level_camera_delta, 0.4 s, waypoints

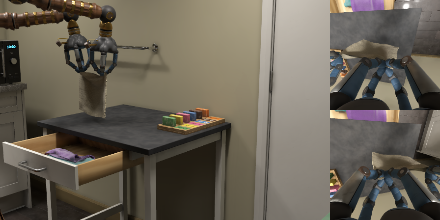R -307 249 2134, -14 98 17, -6 -18 98, 3, tips 0 -13 176, 8 -2 173, -1 9 173, -13 4 176. L -428 248 2249, 18 98 -11, -98 17 -9, 6, tips 0 16 176, 9 1 173, -1 -10 173, -13 -3 175. Base. Camera 1327, 0 20 98, 100 0 0

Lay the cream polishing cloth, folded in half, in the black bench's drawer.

R494500432498500501497t500524483i472502477m501471477r536496472 L490501431498501501494t500485491i484499489m500516489r521503486 B500500500
